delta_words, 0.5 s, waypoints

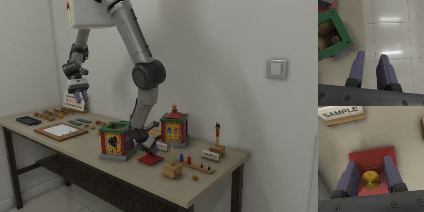R -53 553 1306, 39 80 45, 76 0 -65, 43. L -385 293 1344, 36 81 -47, -80 0 -60, 24. Base. Camera 610, -1 24 97, 100 3 0

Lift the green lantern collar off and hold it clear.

R up 18 tipaway 0 open 5 L near 1 tipnear 1 B500500500
